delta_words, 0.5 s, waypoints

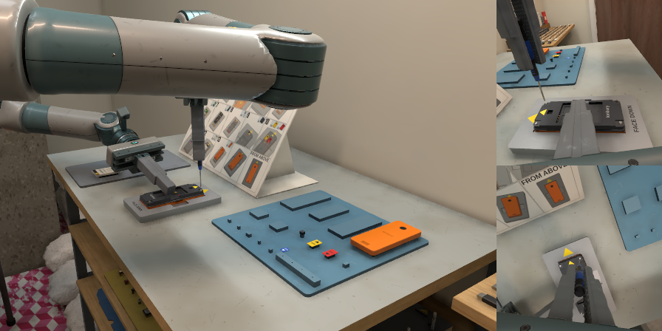R -106 287 904, 0 100 0, 5 0 -100, 12. L -175 363 892, 65 33 -68, -73 0 -69, 0. Base. Camera 402, 0 33 94, 100 0 0

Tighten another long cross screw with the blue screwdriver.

R right 2 near 2 ccw 71 close 12 L right 0 B500500500
